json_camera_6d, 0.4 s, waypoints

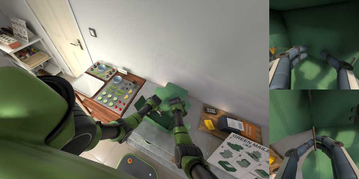R 361 223 933, 9 45 89, -80 -50 33, 0, tips 0 -7 145, 12 9 147, -12 9 146. L 216 216 992, 48 65 59, -65 -19 74, 34, tips 0 25 145, 12 -26 147, -12 -26 147. Base. Head 29 53. Camera 1814, 0 -60 -80
{"right": {"position": [0.361, 0.223, 0.933], "rotation": [-0.592, 0.742, -0.315, -0.801, -0.500, 0.328], "gripper": 0.000, "thumb": [0.000, -0.007, 0.145], "index": [0.012, 0.009, 0.147], "middle": [-0.012, 0.009, 0.146]}, "left": {"position": [0.216, 0.216, 0.992], "rotation": [-0.592, 0.736, -0.328, -0.647, -0.191, 0.739], "gripper": 0.034, "thumb": [0.000, 0.025, 0.145], "index": [0.012, -0.026, 0.147], "middle": [-0.012, -0.026, 0.147]}, "base": [0.000, 0.000, 0.000], "head": [0.513, 0.928]}

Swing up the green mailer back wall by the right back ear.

{"right": {"position": [0.337, 0.257, 0.926], "rotation": [-0.576, 0.784, -0.232, -0.802, -0.487, 0.346], "gripper": 0.000, "thumb": [0.000, 0.003, 0.141], "index": [0.012, 0.002, 0.144], "middle": [-0.012, 0.002, 0.144]}, "left": {"position": [0.215, 0.224, 1.002], "rotation": [-0.593, 0.734, -0.331, -0.641, -0.181, 0.746], "gripper": 0.065, "thumb": [0.000, 0.056, 0.147], "index": [0.012, -0.026, 0.147], "middle": [-0.012, -0.026, 0.147]}, "base": [0.000, 0.000, 0.000], "head": [0.513, 0.928]}
